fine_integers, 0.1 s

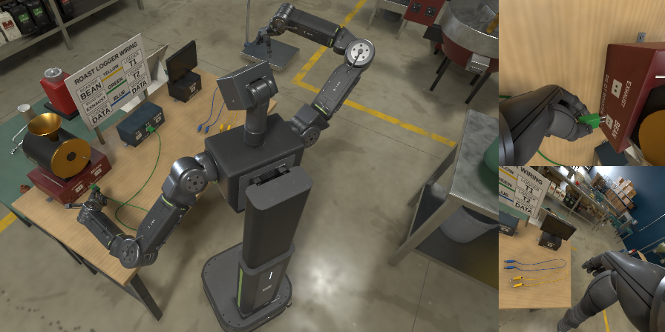R 487 -293 1361, 0 0 -100, 100 0 0, 81, tips 13 -10 103, 18 89 104, 3 89 105, -11 90 102, -24 88 86. L 447 515 933, 95 -31 -1, -3 -11 99, 8, tips 12 -29 105, 20 -49 105, 5 -49 106, -9 -36 47, -18 -35 43. Base. Camera -504 370 2096, 52 -34 -79, -49 -87 5
48659,-29330,136099,22243,22183,1,8060,1253,-1028,10331,1775,8899,10427,330,8948,10526,-1055,8990,10218,-2367,8784,8576,44673,51496,93335,14155,9089,10543,760,1204,-2925,10505,2015,-4948,10517,510,-4942,10560,-887,-3593,4689,-1827,-3474,4313,0,0,0

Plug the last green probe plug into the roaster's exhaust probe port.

48668,-29327,136091,22246,22176,6,8060,1253,-1026,10332,1776,8898,10428,330,8947,10526,-1056,8989,10218,-2368,8783,8577,45702,54510,91147,13288,10273,10401,0,1511,-5120,9634,1826,-4003,10155,450,-3889,10059,-905,-3615,4651,-1772,-3396,4382,-3,1,1
